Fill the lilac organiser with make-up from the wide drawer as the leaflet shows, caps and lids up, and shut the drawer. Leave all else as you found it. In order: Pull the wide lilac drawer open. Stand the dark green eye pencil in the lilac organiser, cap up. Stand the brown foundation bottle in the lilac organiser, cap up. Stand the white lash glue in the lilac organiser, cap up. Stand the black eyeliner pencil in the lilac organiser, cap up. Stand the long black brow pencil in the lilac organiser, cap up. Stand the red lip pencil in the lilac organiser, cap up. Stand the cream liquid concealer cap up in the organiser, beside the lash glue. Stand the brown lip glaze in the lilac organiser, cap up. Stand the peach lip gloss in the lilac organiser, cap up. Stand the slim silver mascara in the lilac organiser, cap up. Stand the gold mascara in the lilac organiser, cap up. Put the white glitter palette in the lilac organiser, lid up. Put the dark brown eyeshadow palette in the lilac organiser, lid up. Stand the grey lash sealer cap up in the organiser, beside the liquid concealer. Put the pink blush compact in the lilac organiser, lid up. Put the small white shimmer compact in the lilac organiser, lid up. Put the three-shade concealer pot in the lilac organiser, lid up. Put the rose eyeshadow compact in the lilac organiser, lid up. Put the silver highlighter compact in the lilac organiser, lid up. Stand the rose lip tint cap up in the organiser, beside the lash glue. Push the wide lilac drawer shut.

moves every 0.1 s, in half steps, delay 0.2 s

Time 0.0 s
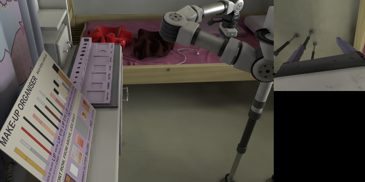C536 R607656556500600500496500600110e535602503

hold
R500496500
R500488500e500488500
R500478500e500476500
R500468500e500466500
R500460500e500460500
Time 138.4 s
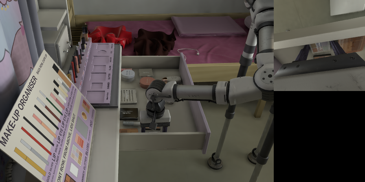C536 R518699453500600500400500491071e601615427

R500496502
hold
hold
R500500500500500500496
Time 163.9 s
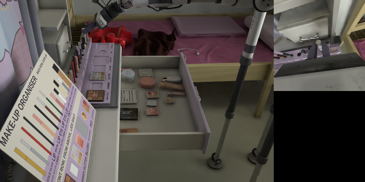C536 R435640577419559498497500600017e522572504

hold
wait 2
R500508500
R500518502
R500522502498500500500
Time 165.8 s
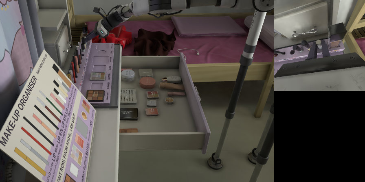C536 R435651577419558497496500600017e522580507

R500498500
hold
hold
hold
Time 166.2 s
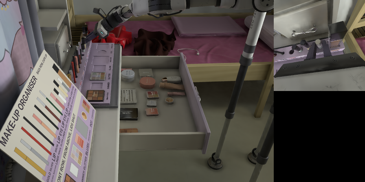C536 R435652577419559497496500600022e522580507

R504496500
R520482500
R540468498
R558464486502500496500
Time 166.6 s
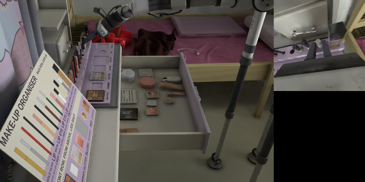C536 R437650577419559497496500600022e522578506

R570472468502500488500
R580494438500498480500
R590514412500498472500
R594524400502498468500e524480394
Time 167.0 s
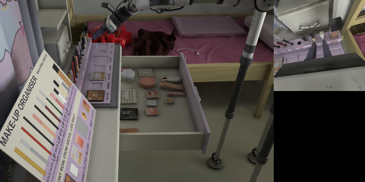C536 R452645570424565497496500600022e523570493

R594524398502498468500e532486392
R596524398502496468500e538484398
R596524398502496468500
R596524398502498466500
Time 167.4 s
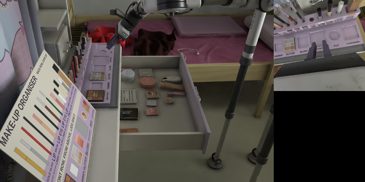C536 R473650548441580497495500600022e529566470

R596526398502498466500
R594532400502498466500
R590540400502498466500
R584552400502498466500
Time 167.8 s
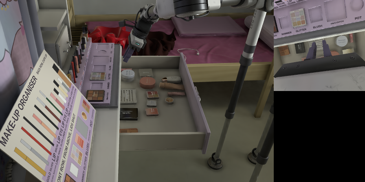C536 R493655526461592498493500600022e541561451

R580560400502498464500
R574568402502496464500e554518448
R570574408502496466500e548530456
R558578430502498474500
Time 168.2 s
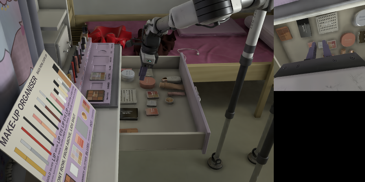C536 R511668505486599499492500600022e554562437

R540576454502500484500
R526570478500500490500
R514558492
R506532500
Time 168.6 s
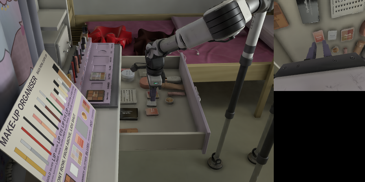C536 R520684494500600500491500600022e558571433

R502510502
R500500500
hold
hold
hold
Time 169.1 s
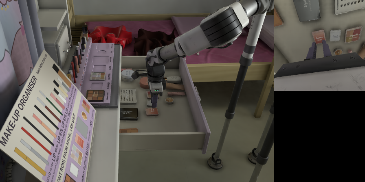C536 R521688494500600500491500600022e558574434

hold
R498498502
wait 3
R500508500500500500533
R500516500
R498520500
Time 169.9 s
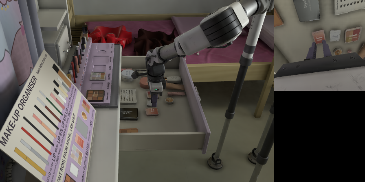C536 R521688494500600500491500600022e557574434

R498522500500500502500
R498522500
R498520500
R498522500
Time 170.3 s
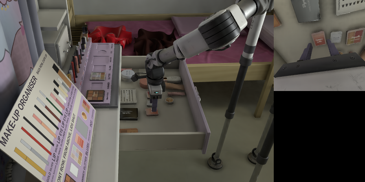C536 R520693494500600500490500600055e557578435

R500526500
R500526500
R500524500
R500514500
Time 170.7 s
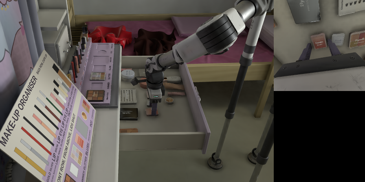C536 R520698494500600500490500600055e556581436

R500504500
hold
hold
R500498500
R500492500
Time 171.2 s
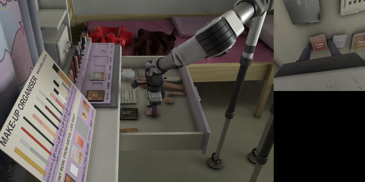C536 R520700494500600500490500600054e556583436

R498492500
hold
R500498500
hold
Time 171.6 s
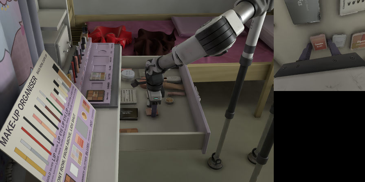C536 R520699494500600500490500600055e556582436

R500500500500498500496
hold
R500500500500500500496
R500500500500500500496
R500500500500500500496
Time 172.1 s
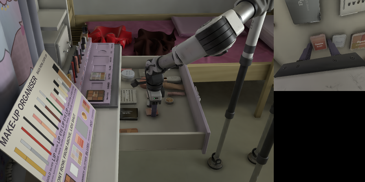C536 R520699494500600500490500599051e556582436

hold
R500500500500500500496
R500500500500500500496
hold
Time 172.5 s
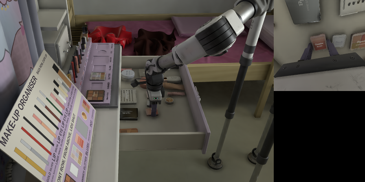C536 R520699494500600500490500599047e556582436

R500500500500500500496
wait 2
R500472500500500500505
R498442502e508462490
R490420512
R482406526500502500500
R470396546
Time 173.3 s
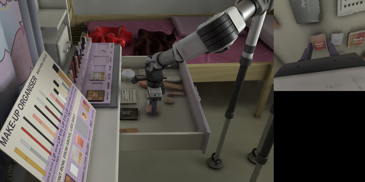C536 R519690495499600500490500599047e557574434

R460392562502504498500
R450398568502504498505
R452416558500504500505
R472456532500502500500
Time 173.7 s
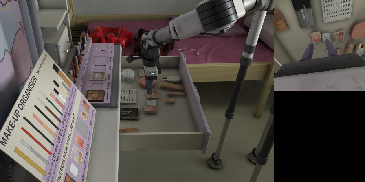C536 R512668505500600500492500600042e551561440

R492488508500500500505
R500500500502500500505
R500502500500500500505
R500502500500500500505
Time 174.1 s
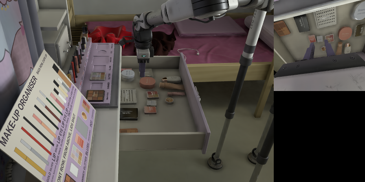C536 R508659511500600500493500600032e549558443

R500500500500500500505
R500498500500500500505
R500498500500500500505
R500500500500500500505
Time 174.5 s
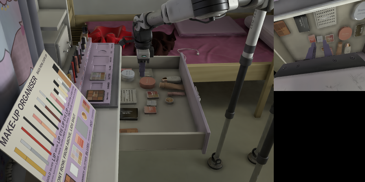C536 R508659511500600500493500600022e549558443

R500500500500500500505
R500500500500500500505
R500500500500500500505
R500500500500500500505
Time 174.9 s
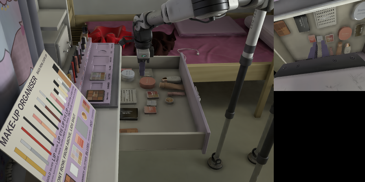C536 R508659511500600500493500600012e549558443

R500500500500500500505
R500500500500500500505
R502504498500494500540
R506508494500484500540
